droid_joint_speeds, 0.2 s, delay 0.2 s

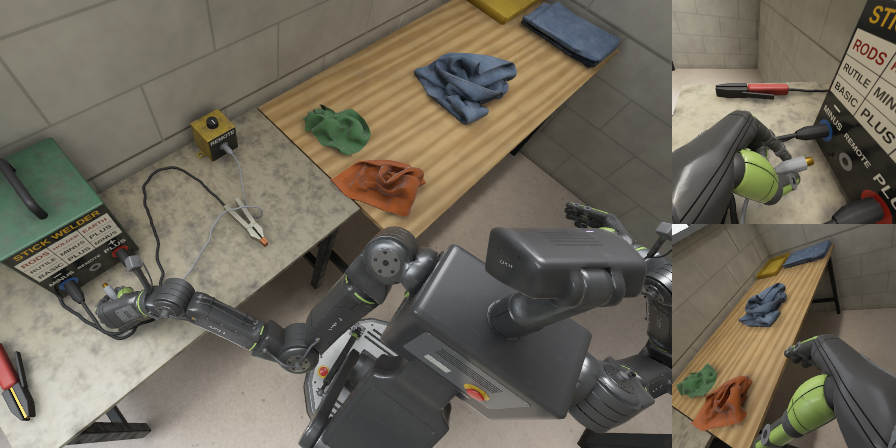R joints 56 39 -21 141 -108 89 -75, 360 -57 334, -3 85 -53, 99 -6 -15, 96, tips 15 -12 123, 21 106 124, 4 106 125, -13 107 122, -28 104 102. L joints -41 7 117 92 19 -61 79, -332 700 82, 15 69 -71, 98 -20 1, 6, tips 16 -31 124, 16 -59 126, 6 -45 62, -10 -43 56, -22 -42 51. Torso joints 385. Base. Camera -324 215 1022, 45 17 -88, 57 -81 13

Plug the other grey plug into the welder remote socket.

[0.00, 0.00, 0.00, 0.00, 0.00, 0.00, 0.00, 0.00, 0.000, 0.000, 0.000, 0.000, 0.000, 0.000, 0.000, 0.000, 0.000, 0.000, 0.000, 0.000, 0.000, 0.000, 0.000, 0.02, 0.17, -0.05, -0.24, -0.11, 0.10, 0.04, 1.00, 0.001, 0.017, 0.009, -0.001, -0.020, 0.010, 0.000, 0.000, 0.000, 0.000, 0.000, 0.000, 0.000, 0.000, 0.000, 0.000, 0.000, 0.000, 0.00]
